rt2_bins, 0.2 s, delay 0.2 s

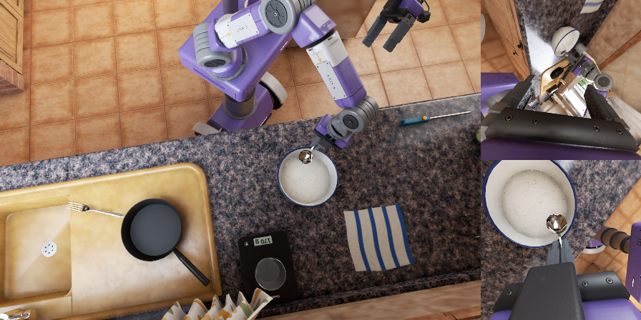R 464 -221 150, -16 -16 -97, -99 -1 16, 5. L 441 77 294, 0 -87 -49, 54 -41 73, 94. Camera 438 -582 1047, -15 19 -97, 81 59 -1

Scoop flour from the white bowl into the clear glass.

0 128 119 112 137 128 131 255 128 128 128 128 128 128 1
